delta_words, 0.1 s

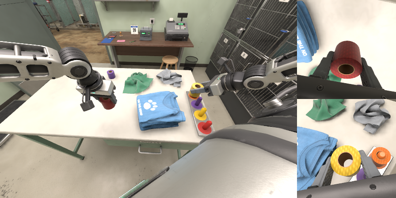R 240 336 367, -50 69 52, 72 0 70, 51. L -179 331 283, 3 97 24, -99 0 11, 52. Base. Head -29 49. Camera 1325, 0 75 66, 100 0 0

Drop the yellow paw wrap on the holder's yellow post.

R right 19 down 4 near 28 ccw 2 close 4 L right 0 tipaway 0 close 4 B500500500 E501500
